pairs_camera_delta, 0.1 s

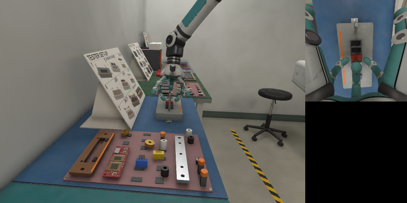R 78 -16 857, -10 100 1, -50 -6 86, 96, tips 0 -119 127, 110 -36 130, 17 23 147, 13 -17 93, -27 -9 146. Camera 322, 2 -95 -32

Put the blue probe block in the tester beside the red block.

position x=-2 y=-32 z=-22 rotation rx=+0.0 ry=+0.0 rz=-0.1 grip=+1 thumb thumb_x=+0 thumb_y=+0 thumb_z=+0 index index_x=+2 index_y=+0 index_z=-1 middle middle_x=+0 middle_y=+0 middle_z=+0 ring ring_x=+0 ring_y=+0 ring_z=+0 little little_x=-1 little_y=+0 little_z=+0
